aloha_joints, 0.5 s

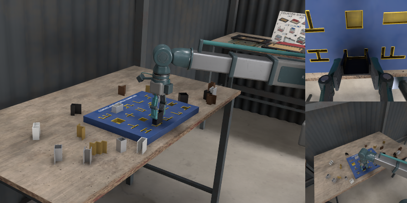R joints -34 94 125 125 0 -95 35, 639 394 925, 0 -1 -100, -2 -100 1, 43. Torso joints 607. Base. Camera -9 1518 1465, 48 -80 -36, -84 -54 6
[-0.591, 1.648, 0.125, 0.125, -0.005, -1.650, 0.606, 0.45, 0.607, 0.000, 0.000, 0.000]

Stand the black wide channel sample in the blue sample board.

[-0.588, 1.619, 0.125, 0.125, 0.003, -1.620, 0.603, 0.35, 0.607, 0.000, 0.000, 0.000]
